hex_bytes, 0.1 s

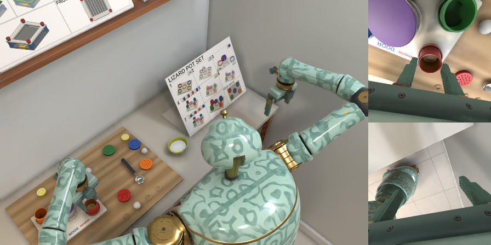R 392 1014 937, 0 100 -1, 81 1 58, 110. L -348 1119 554, 7 100 -5, 56 0 83, 46. Base. Camera 1199, 0 77 64, 100 0 0

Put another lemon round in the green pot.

8008008008008008000007FD8017C4800800800947800800800
